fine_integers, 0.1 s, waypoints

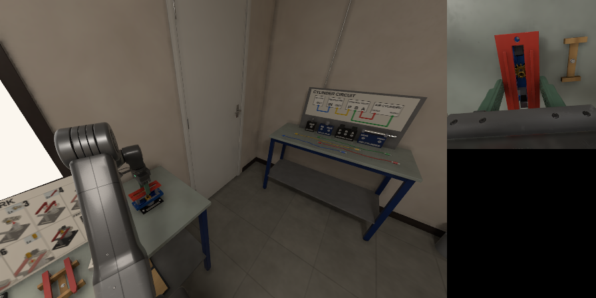R 639 -197 112, 0 0 -100, 100 9 0, 57. Base. Camera -103 -64 713, 62 -61 -49, -70 -72 0
63889,-19679,11229,21212,23155,40,5704,0,0,0

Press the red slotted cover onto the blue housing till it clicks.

64021,-19818,10235,21215,23155,41,4756,-1,-40,-1
